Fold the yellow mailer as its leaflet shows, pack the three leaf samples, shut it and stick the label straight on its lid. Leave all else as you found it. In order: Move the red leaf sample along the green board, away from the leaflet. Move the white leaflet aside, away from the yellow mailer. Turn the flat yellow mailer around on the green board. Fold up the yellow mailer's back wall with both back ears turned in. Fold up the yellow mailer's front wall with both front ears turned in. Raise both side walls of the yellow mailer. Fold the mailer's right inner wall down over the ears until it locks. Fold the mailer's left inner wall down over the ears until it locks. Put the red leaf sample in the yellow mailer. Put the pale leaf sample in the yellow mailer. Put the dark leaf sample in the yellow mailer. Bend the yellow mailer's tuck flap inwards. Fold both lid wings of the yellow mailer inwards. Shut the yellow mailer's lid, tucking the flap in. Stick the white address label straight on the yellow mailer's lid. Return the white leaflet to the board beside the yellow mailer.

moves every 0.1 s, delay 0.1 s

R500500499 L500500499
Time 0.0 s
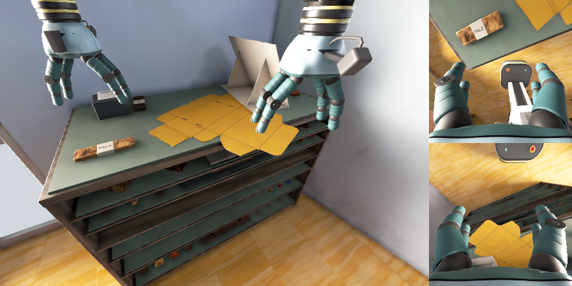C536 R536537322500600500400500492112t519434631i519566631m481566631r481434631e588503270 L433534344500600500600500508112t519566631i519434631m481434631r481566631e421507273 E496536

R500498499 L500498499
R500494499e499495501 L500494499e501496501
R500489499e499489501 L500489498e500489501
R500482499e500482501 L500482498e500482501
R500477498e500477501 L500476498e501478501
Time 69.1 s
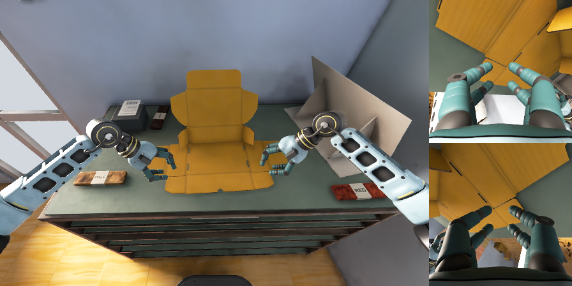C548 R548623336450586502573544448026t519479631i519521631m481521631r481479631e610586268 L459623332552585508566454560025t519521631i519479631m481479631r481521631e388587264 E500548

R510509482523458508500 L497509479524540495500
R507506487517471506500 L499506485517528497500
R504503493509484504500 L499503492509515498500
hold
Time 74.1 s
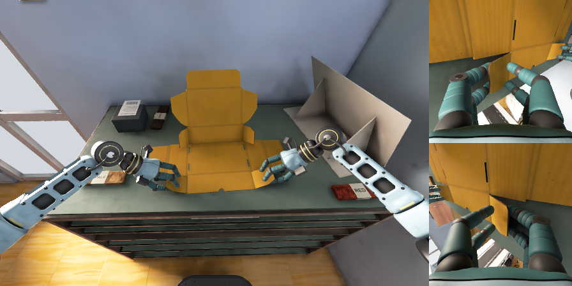C548 R546631332436577495577564505018t519482631i519517631m481517631r481482631e610590264 L464631325564577505577436507019t519518631i519483631m481483631r481517631e387589258 E500548

Ri500501500m500501500 Lm500499500
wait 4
L500500499
hold
hold
Rt500505500i500495500m500494500r500505500 Lt500495500i500504500m500505500r500495500
hold
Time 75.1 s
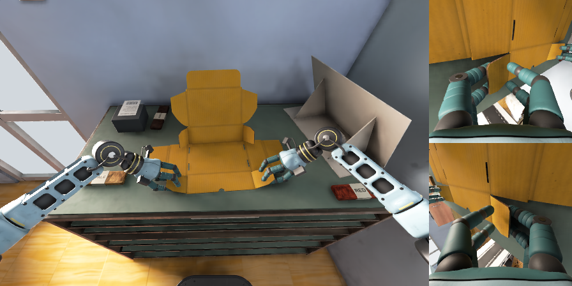C548 R546631332436577495577564505019t519482631i519518631m481518631r481482631e610590264 L465631325564577505576436507019t519518631i519483631m481482631r481518631e387590258 E500548

Rt500505500i500495500m500494500r500505500 Lt500495500i500504500m500505500r500495500
Rt500505500i500495500m500494500r500505500 Lt500494500i500504500m500505500r500495500
Rt500505500i500495500m500494500r500505500 Lt500495500i500504500m500505500r500495500
Rt500505500i500495500m500494500r500505500 Lt500494500i500504500m500505500r500495500
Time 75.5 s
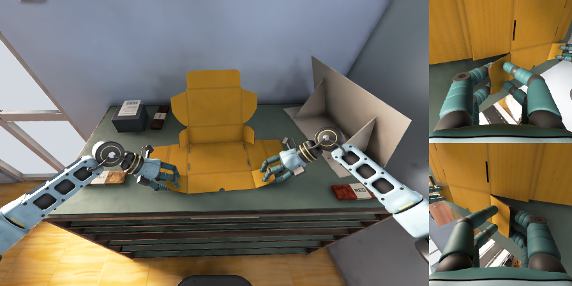C548 R546631332436577495577564505006t519489631i519512631m481511631r481488631e610590264 L465631325564577505576436507007t519511631i519487631m481488631r481512631e387590258 E500548

Ri500495500m500497500r500505500 Lt500494500i500504500m500505500r500495500
Rt500500499i500499500m500499499r500503500 Lt500500499i500499500m500501500r500495500
Rt500504498i500495498m500493497r500505498 Lt500497498i500503499m500504498r500497499
Rt500508496i500490495m500488494r500510495 Lt500494497i500508497m500510496r500493497
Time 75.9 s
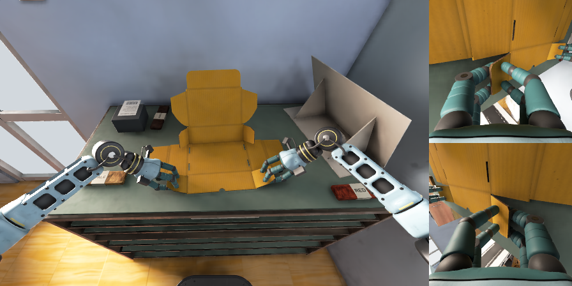C548 R546631332436577495577564505003t519491631i519510632m481509632r481491632e610590264 L465631325564577505576436507004t519508632i519488631m481489632r481508632e387590258 E500548

Rt500510496i500487494m500484493r500514493 Lt500491496i500513494m500514493r500489494
L499500499t500491496i500513494m500515493r500488493
Ri500488494m500486493
Lm500513494r500488494
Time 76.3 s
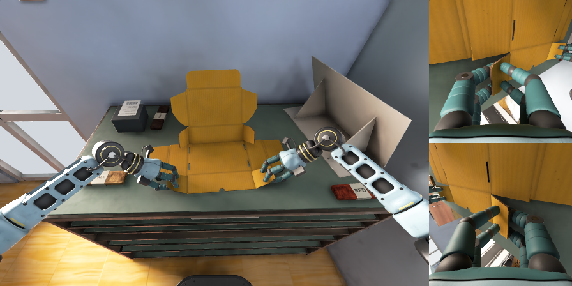C548 R546631332436577495577564505000t519492631i519508631m481507631r481492631e610590264 L465631325564577505576436507000t519507631i519491630m481491631r481507631e387590258 E500548

hold
hold
R500494503493507502500t500512494i500482490m500480489r500519489 L499494503493492497500t500487494i500518491m500519490r500482491
R499489507486515505500t500515493i500479488m500477487r500522487 L500489507487485493500t500485492i500521488m500523487r500478488
R498487510481521506500t500515492i500479488m500476486r500522487 L500487511482479491500i500521488
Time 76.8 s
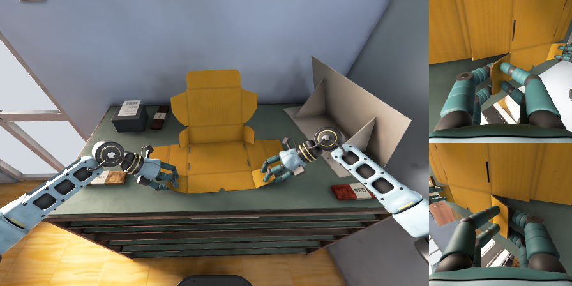C548 R545631332435576494576565503000t519492631i519508631m481507631r481492631e610590264 L465631326565576505576435509000t519507631i519491630m481492631r481507630e387590258 E500548

R498488511478523507500t500516492 L500488512479478490500t500484492m500524486
R498490512477523506500r500518490 L499491512478477490500i500519489r500483490e506506503
R499493511477523505500i500483490r500516491 L498494511478477491500i500518490r500485492e505506501
R501497510476523504500m500473485r500514492 L498498508477477492500i500517490r500488493
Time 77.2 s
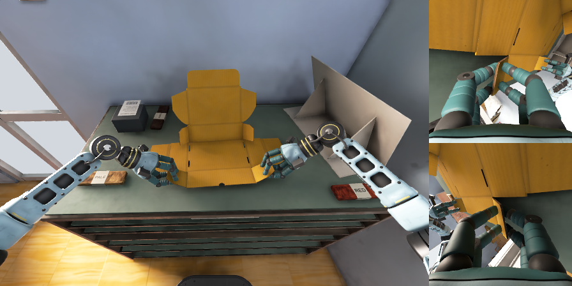C548 R545626336428569493568567470000t518490631i519505630m481510632r481497629e608590267 L465627329572569504562433540000t518509631i519494630m481489632r481502628e389591260 E500548

R502500508476523504500r500512494 L497500507476477492500r500490495
R502502506475523504500m500471484r500509495 L497502505476477493500
R502503504474523503500t502519490i500485491r500508497 L496503504475477493500r500494497
R502504503474523502500 L497504503475477494500
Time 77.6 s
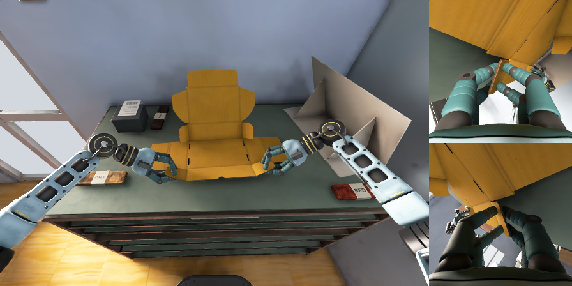C548 R545626339423563492554558438000t517489632i519504630m481512632r481500627e606591269 L464626332578563504543443570000t517510632i519494630m481487632r481499627e390592260 E500548

R503504503474522501500r500505499 L497504502474478494500t502480490i500516491m500530484r500496499
R502503502474522500500 L497503501474478496500
R502502501473521499500t501520490i500484490 L498502501473479497500t502480489r499497500
R501502501473521497500 L498502501473479498500
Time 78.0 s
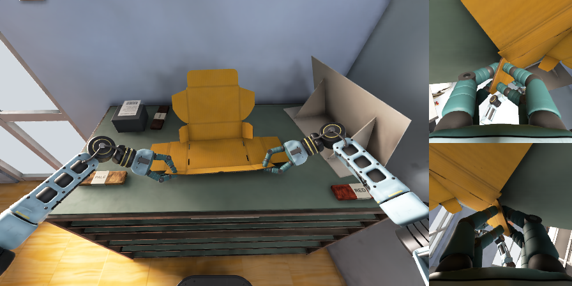C548 R546627340419557492534536413000t518490632i519505630m481512632r481500627e605592269 L463627333582557505520464591000t518510632i519494630m481487632r481499626e390593259 E500548

R501501501473521496500t501520490i499482489m499470483r499504499 L499501501473479499500
R501501500473520496500 L499501500473479500500t501480490i499518489m499530484
R501500500473520495500 L499500500473480500500i499519488m499530484r499497500
R500500500473520495500i499480487r499505499 L500500500472480500500
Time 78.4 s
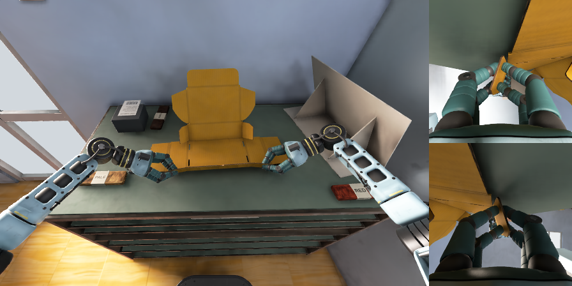C548 R546627340417556492513506401000t518492631i519506631m481511632r481499627e606591269 L463627334583556506497494600000t519508631i519493631m481488632r481500626e390593259 E500548

R500500500473520495500 L500499500472481500500
R499500500473519495500t500516491i499478486m499472484r499508498 L500499500472481501500t500484491i499521487m499528484r499493499
R499500500473518495500 L500499500473481501500
R500500501473518495500 L500500501473481501500i499521487r499491498
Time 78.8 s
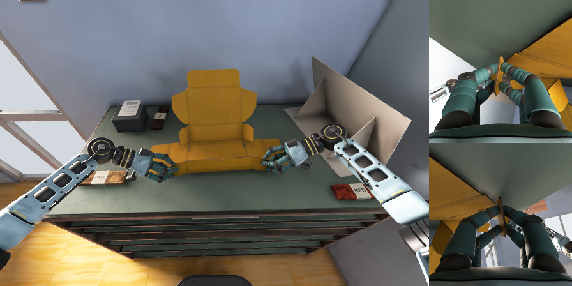C548 R546627341417556494491475404000t519493631i519507631m481509631r481496628e606590269 L463627334583556507476525594000t519506631i519492631m481490631r481503628e389592259 E500548

R499501501473518495500 L501500501472482500500i499521487r499490497
R499500502473519496500i499478486m499473484r499512496 L501500502472482499500t500484491i499521487m499527484r499489495
R498500503473519496500 L502500503472482499500i499520487m499527484r499488494
R498500504473518497500 L502500504473481499500
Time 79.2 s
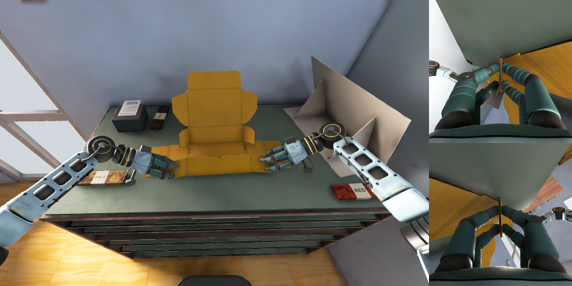C548 R546627342418557494470448420000t519493631i519506631m481508631r481495630e606589270 L463627335582557507458552574000t519506631i519493630m481491631r481505630e389590261 E500548

R497500504473518497500i499479487m499472483r499513494 L502500505473481499500
R497500505473519497500 L502500506473481498500
R497500506474518498500i499480488m499471482r499511495 L502500507475481498500i499519490m499528483r499489495
R498501505482514499500 L502500505482486498500i499518490m499529482r499490495
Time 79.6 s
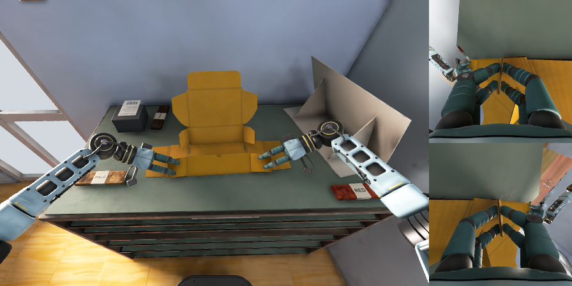C548 R545626343419558493454428448000t518493630i519506630m481510632r481496630e606588273 L463627337581558506446572544000t519507630i519494629m481489632r481503629e389589263 E500548

R498501502492507500500 L501500503492492498500i499518490m499529482r499491496
R499500498505498501500i499482489r499509495e499505496 L501500499505501499500
R500500496515491502500 L500501496515509500500i499518490m499531481r499493496
R501501494522487503500 L500501494522513500500
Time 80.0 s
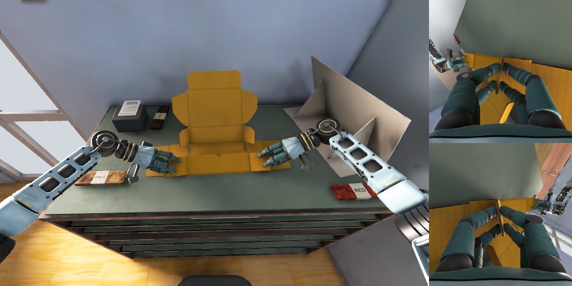C548 R545626344419558492449423462000t518492630i519505629m481511633r481497630e605588274 L463626338581558505443577529000t519507630i519494629m481488633r481502629e390589264 E500548

R502501493525484504500 L500501493525516500500i499518490m499532479r499492496
R502501493526483503500i499481490m499470481r499511495 L500501493526517501500
R502501494526482503500 L499501493526517501500i499518490m499530480r499490495e501506493
R501501495526482503500t501515493i499480489r499513494 L499501495526517501500i499519490m499529481r499488494
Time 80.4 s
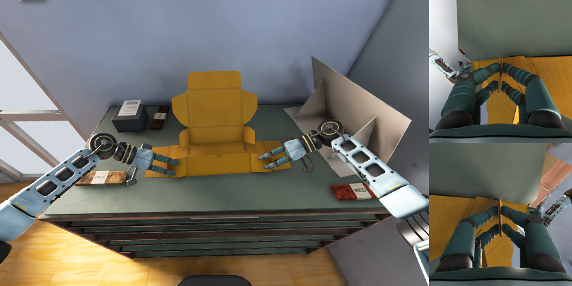C548 R545626343419558493460435435000t519493630i519506630m481508631r481494630e605589272 L463627336581558506450565558000t519506630i519493629m481491631r481504630e389590262 E500548

R501501495526482503500i499479488m499472482r499515493 L499501495526518502500
R501501496526482502500 L499501496526518502500t500485492i499520489m499526482r499486493
R501502496526482502500t500515492i499479488m499475483r499517492 L499501496526518502500i499520489m499526483r499485493
R501501497526482501500 L500501497526518502500i499520489r499484493
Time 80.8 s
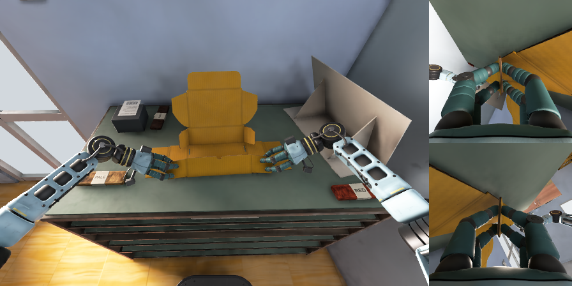C548 R546627341418557493478458412000t519493630i519507630m481506630r481492631e606590270 L463627335582557507464542583000t519506630i519492630m481493630r481507630e389591260 E500548

R501501497526482501500 L500501497526518503500i499520489m499524485r499483493
R501501498526482501500i499479487m499477485r499518491 L500500498526518503500
R501501498526481501500 L499500498525518503500i499521489m499523486r499482492
R501500499526481501500 L499500499525519504500i499521488m499522486r499481490
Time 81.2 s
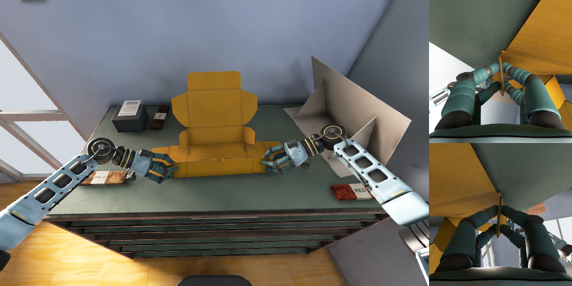C548 R546627341418556494498487401000t519493630i519507630m481504629r481491631e606591269 L463628334582556507482513597000t519506630i519492630m481495629r481508631e389592259 E500548

R500500500525481499500m499478487r499520491 L500500499524519505500
R499498504520478494500 L501498503519523509500t500485492i499521488m499521487r499481491
R496496508514475488500 L502496508513526513500
R494495511510472485500 L503494513508530516500
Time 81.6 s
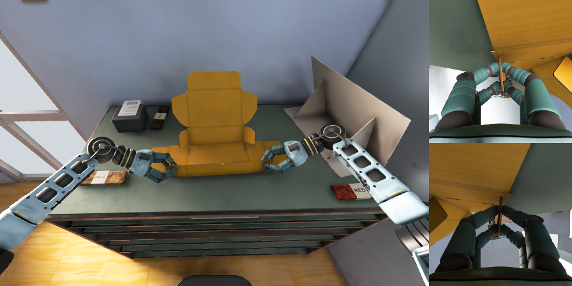C548 R546627341419557491521515403000t519493630i519507630m481504629r481491631e605591271 L463627334581558504505486599000t519506630i519492630m481495629r481508631e390593260 E500548

R490494511507470484500 L504493514505532516500
R488494509506469485500 L505493513504533516500i499520488r499483493
R486494508505469485500 L507493512503533515500i499520488m499524486r499485493
R484495507505469485500m500475485r500516493 L509494511503533515500
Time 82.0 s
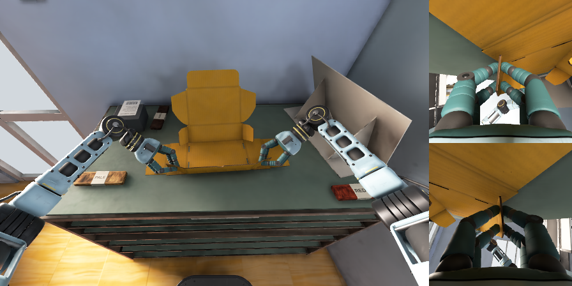C548 R544626343434570472555519418000t519493630i519507630m481507630r481494630e596586283 L463626337569570482542481589000t519506630i519493630m481492630r481505630e399590275 E500548

R482495506506469486500 L511495511503534514500
R481496505506468487500 L512496510504534514500i499521488r499487494
R480498503506468487500 L514497508505534513500
R479499502507469488500e462479520 L514499506506533513500e541473529
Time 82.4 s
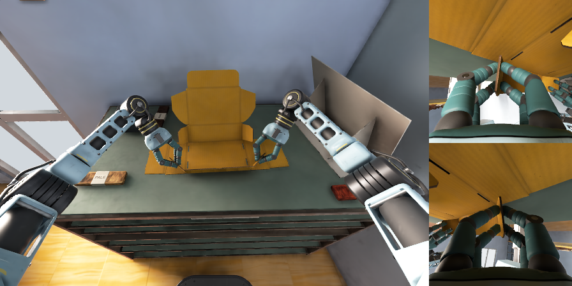C548 R540624346458580457583514446000t519493630i519507630m481507630r481494630e583579295 L465625341547580462576486564000t519506630i519493630m481492630r481505630e412583291 E500548

R478500500509469488500e469480515 L515500505508533512500e536471524
R478502499511470490500e479484510 L514501504510533511500e530476517
R479503497512470493500 L514502502512532508500e521484511
R479504495513471500500 L513503500513531501500i500521487r499484493
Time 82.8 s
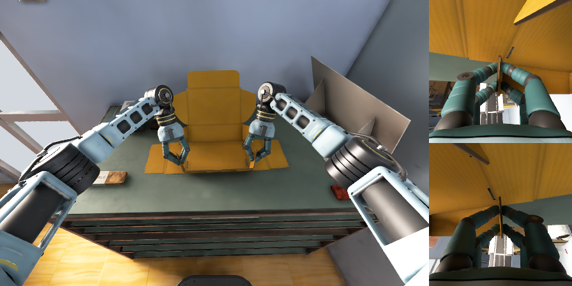C548 R535623347485587454598506481000t519493630i519506630m481507630r481494630e572572302 L469623344519587455596494528000t519506630i519492630m481493629r481506630e424574300 E500548

R479505494513472506500 L513504499514531495500
R480506493512472511500t499515493i500480489m500477488r500521488 L512506498513531490500m500522488
R481507493511472514500 L511507497511532487500i500522487m500520489r500481491
R483507492508471515500 L510508495508532485500
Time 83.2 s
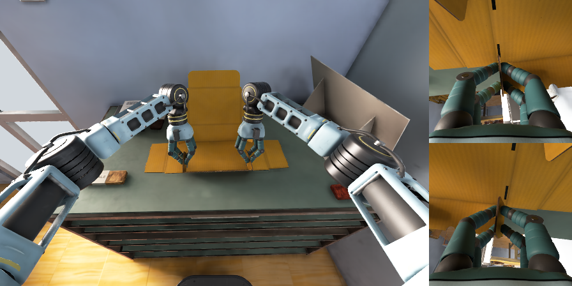C548 R528622346496593463598510517000t519493631i519506629m481505629r481492631e572571303 L473622344506593464599490491000t519505630i519492630m481496628r481509631e426572302 E500548

R483507492505471516500t500516491m500481490r500523486 L509508494506533484500t499486493m500515491r500477489
R484507491503470517500m500483492r500525486 L508508493503533484500t499485492i500521488m500513492
R484506489500470518500m500485493r500527485 L508507491501533483500m500511494r500474487
R484506487497469518500i500477488m500487494 L509507489498534483500m500509496
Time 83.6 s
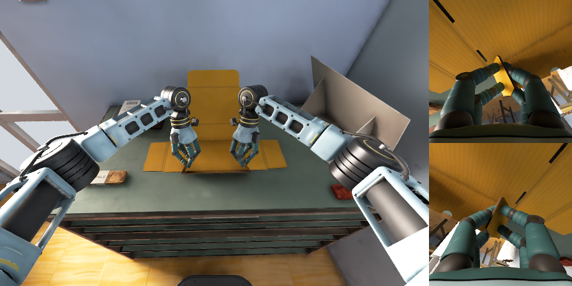C548 R524623343493594467584523549000t519493631i519508630m481501627r481486632e574572301 L476623342509594468586476455000t519506631i519491629m481501626r481515633e424573300 E500548

R485506486495470519500t500514493m500487495r500531484 L509506489496533482500r500469485
R489506489496477516500 L508505491496525485500
Rt499511494i500470485m500488495 Lt500488494i500529485
hold
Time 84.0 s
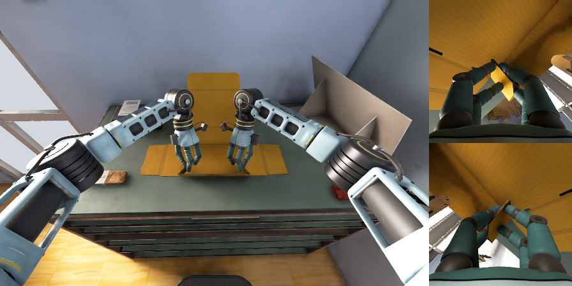C548 R520624339492592461562535570003t519496630i519515633m481501627r481483633e572573301 L478624339508592461563465431003t519504630i519484632m481498627r481517633e426573300 E500548

R497502497
Ri500469483 Li500531484m500511496r500468485
hold
Lm500510496r500468484
hold
R499501500501504505500t500510494i500468482m500489495r500533483 L501501500501496495500i500531483m500509497
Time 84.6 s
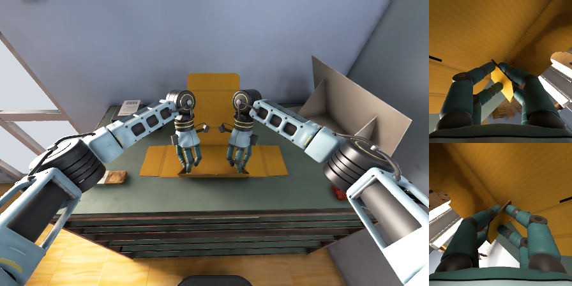C548 R520624338493591460559536572003t519496630i519515633m481502627r481483633e572573300 L479625338507591460560464428003t519503630i519484632m481498627r481516633e427573300 E500548

R502501503503514502500 L497500504503485498500
R505500507504524498500 L494500507504476502500
R507500508504529494500i500467480m500489496 L492500509503470506500i500533481m500509498
R509501509502532491500i500467479r500529485 L491501509502468509500
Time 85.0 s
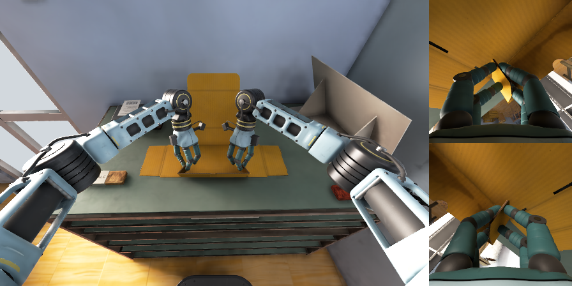C548 R521624340490593464573531561000t519495630i519512631m481502627r481488631e574573300 L477624340510593465573469439000t519503630i519487631m481497627r481511631e424573300 E500548

R510501509500533489500i500470481 L490501509500467512500r500473485
R512502508498533487500 L489502508498467514500t500488493i500529482r500473484
R513502507495532485500t499513493i500474483m500487494r500527485 L488503507495468515500
R513503506493532484500 L488503505493468516500i500526483m500513494r500475485
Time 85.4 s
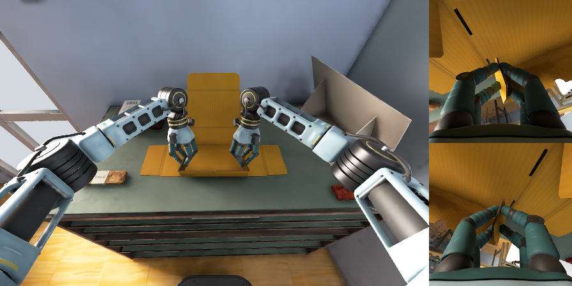C548 R525624343491594467593519530000t519494630i519507630m481504629r481491630e576573300 L473624343509594467594481471000t519505630i519491630m481495629r481508631e423573299 E500548

R513504504491532483500i500475484m500484493 L487503504491468516500
R514504503489532486500 L487503502489468513500
R515503501488533492500t500512494m500482491r500524486 L486503501488467508500m500516493r500477487
R513503500490528497500 L488502500490472503500
